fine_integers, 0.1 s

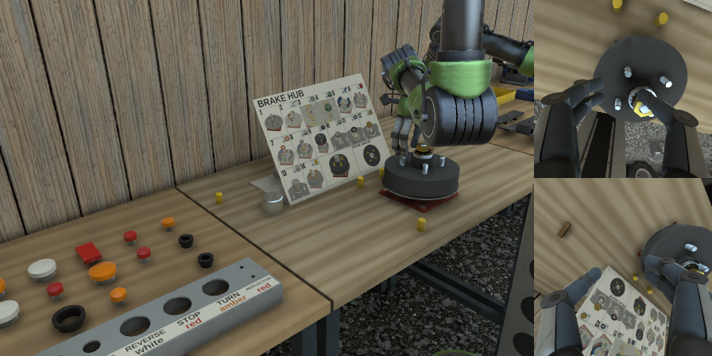R 380 -178 202, 0 0 -100, -80 60 0, 59, tips 0 -39 145, 12 38 146, -12 37 146. L 312 -1 150, -1 0 -100, 19 -98 0, 45, tips 0 28 145, 12 -34 147, -12 -34 147. Base. Camera -415 961 618, 74 -52 -43, -59 -81 -5
37957,-17829,20231,13958,-28123,-57,5948,0,-3914,14526,1152,3757,14649,-1152,3733,14616,31151,-62,15017,31245,2946,-94,4495,0,2793,14466,1151,-3423,14672,-1151,-3401,14669,0,0,0

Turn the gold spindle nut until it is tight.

37829,-17942,20261,13962,-28131,-69,5972,0,-3888,14524,1151,3790,14652,-1152,3767,14620,29556,-2526,14964,31252,2967,-91,5363,0,3693,14566,1151,-3441,14678,-1152,-3411,14662,9,-7,-1
